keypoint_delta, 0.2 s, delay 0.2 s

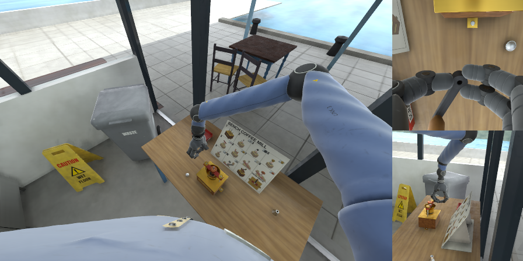R 9 840 493, -1 100 -2, -77 -2 -64, 9, tips 0 -17 158, 15 15 160, -15 14 160. Camera 955, 0 77 64, 100 0 0

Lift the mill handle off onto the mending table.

R489583516492499500508500509t500506497i500493496m500494497
